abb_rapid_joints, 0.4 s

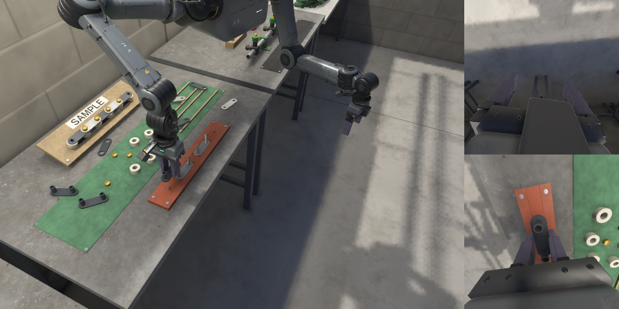R joints 28 111 -65 121 -50 -1 -1, 225 -548 932, 0 -1 -100, -96 -27 0, 30. L joints 17 -2 -7 84 0 -101 7, 526 186 823, 0 0 -100, 0 -100 0, 94. Torso joints 468. Base. Camera 831 -975 1726, -45 54 -71, 76 65 2
T_ROB_R: MoveAbsJ [27.6,111.2,-65.4,120.6,-50.0,-0.8,-1.2], vmax, fine, tool0;
T_ROB_R: g_MoveTo 29.6;
T_ROB_L: MoveAbsJ [16.8,-2.1,-6.8,83.7,-0.2,-100.6,7.3], vmax, fine, tool0;
T_ROB_L: g_MoveTo 94.0;
Set_torso [468.2];
Set_base [0.0,0.0,0.0];

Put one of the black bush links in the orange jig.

T_ROB_R: MoveAbsJ [27.2,109.8,-65.4,120.5,-49.9,-1.9,-0.7], vmax, fine, tool0;
T_ROB_R: g_MoveTo 0.3;
Set_base [0.1,0.1,0.0];
